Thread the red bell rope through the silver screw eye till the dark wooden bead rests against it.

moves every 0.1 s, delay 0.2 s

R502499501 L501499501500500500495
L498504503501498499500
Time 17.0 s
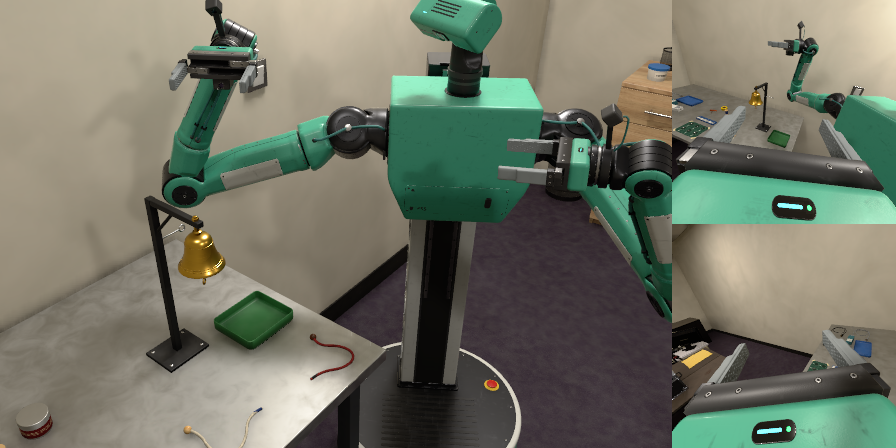C531 R446588508491508401400498509110e414667575 L570610485407507535535503594110e667685489

L494513504502494497493
L489522506504490494500
L484527507506487493496
L482531508506486492500
L482532508506486491495
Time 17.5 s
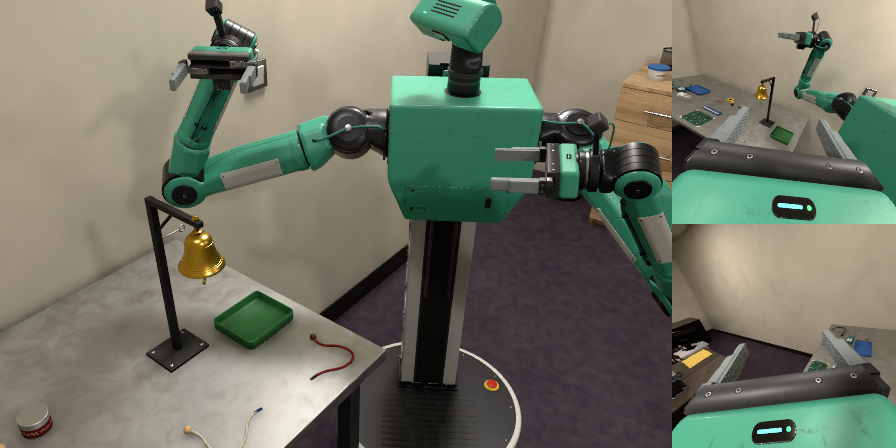C531 R446588508491508401400498509110e414667575 L565619487403512523522495597096e672686492

L482532507507485491500
L483533507507485492495
R501499502 L483533508506485492500
L483533508506485491495
L483532508506485491500e484503493
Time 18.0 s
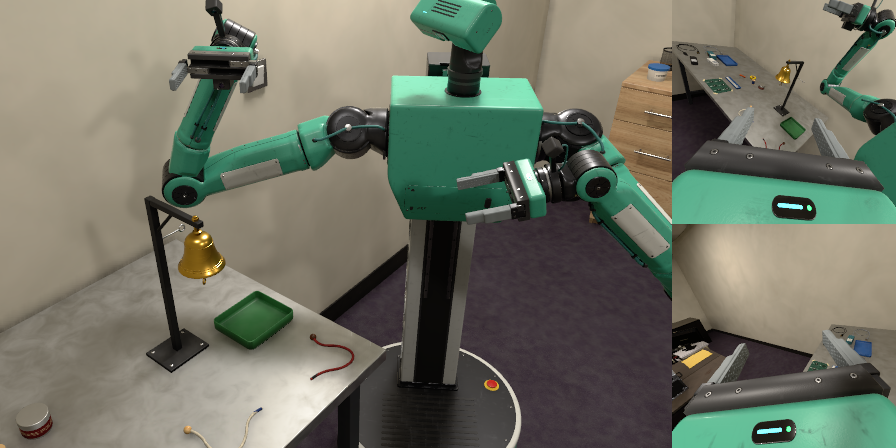C531 R446588508491508401400498509110e414667575 L554637491404526498493482598086e677684494

L484532508506485491496
L484532508507485491500
L484532508507486491495
L484532509506486492500
L484532509506485492495
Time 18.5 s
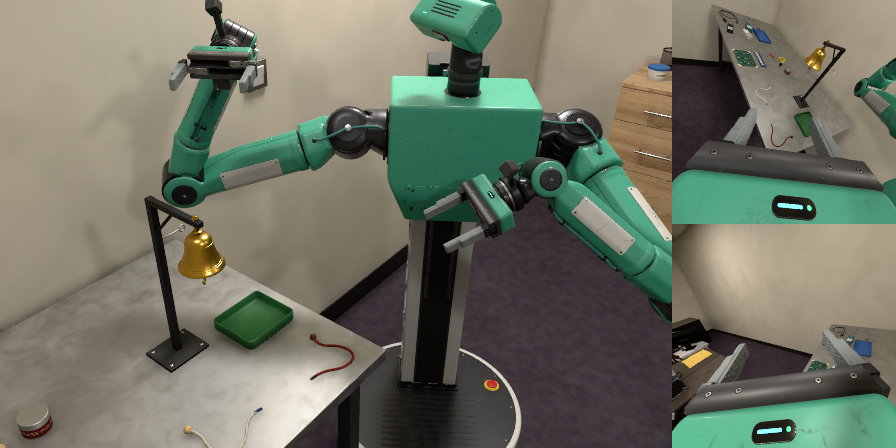C531 R446588508491508401400498509110e414667575 L544657495414545476461473588072e665687490

L485532509506485491500
L485532509507485491496
L485532509507485491500
L485532509506485491495
L485532510506486491500e463498497
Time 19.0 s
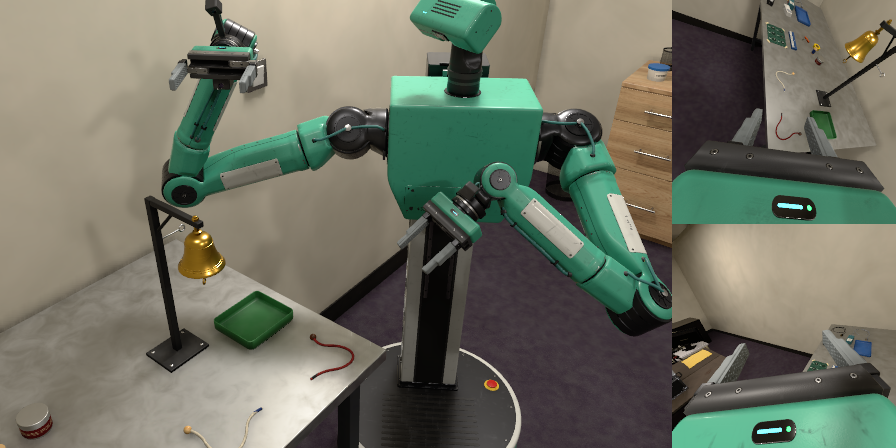C531 R446588508491508401400498509110e414667576 L534675499432562460434472570058e644692488

L485532511507486491495e468486492
L485532510507485491500e468479490
L485532511506485491496e467478490
L485532511506486491500e465478493
L486531511507486492495e466480496
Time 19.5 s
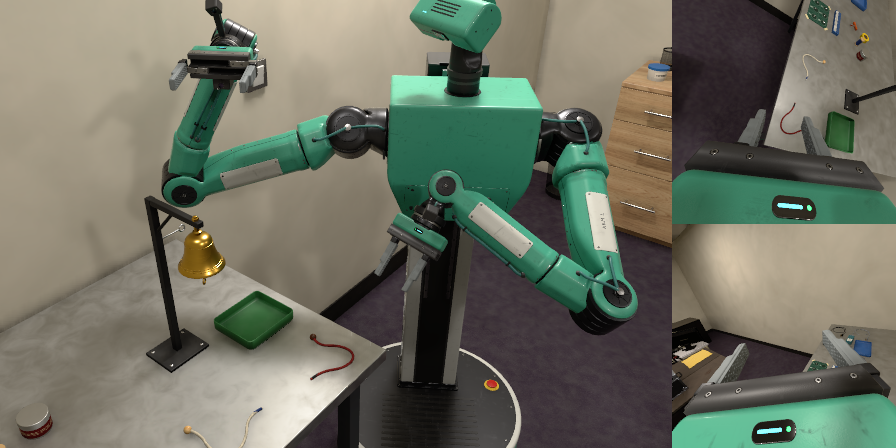C531 R446588508491508401400498509110e414667575 L526692504453575453415477548049e625686485

R502498501 L486531511507486492500e465481499
L486532511507486491495e464482501
L485534511507486491500e464481503
L485536511507486491496e464479504
L486539508506486492500e468490508
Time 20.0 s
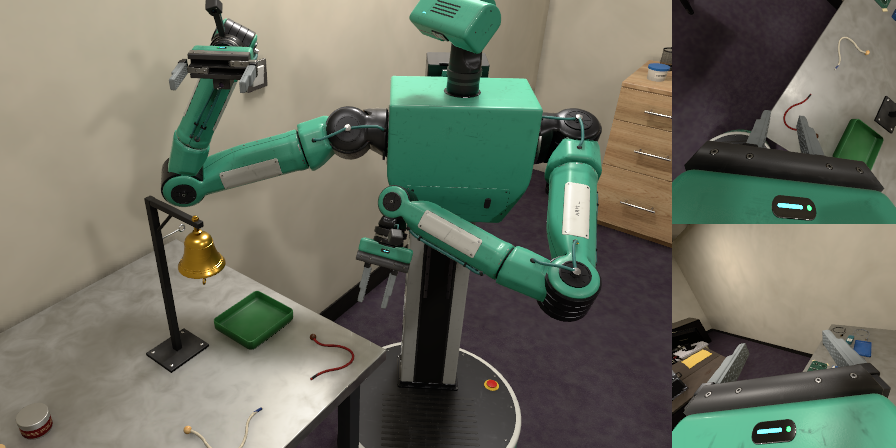C531 R446588508491508401400498509110e414666576 L517712509482587454402489517035e606675484

L487543505506487493500e474509514
L491541502505490494500
L495535498504493496500
L498527495502496498500
L499519495
